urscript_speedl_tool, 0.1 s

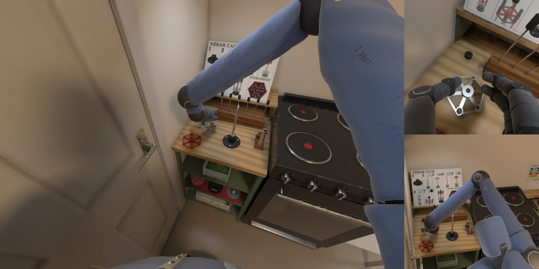R 28 581 712, 19 67 72, 98 -22 -5, 42, tips 0 -33 176, 15 31 178, -15 32 178. Base. Camera 655, 0 71 70, 100 0 0

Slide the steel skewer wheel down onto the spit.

speedl(in_tool([-0.026, -0.011, 0.022, -0.12, -0.04, 0.12]), a=5)
rq_move(185)
set_thumb([0.000, 0.000, 0.000])
set_index([0.000, 0.000, 0.000])
set_middle([0.000, 0.000, 0.000])
set_base([0.000, 0.000, 0.00])
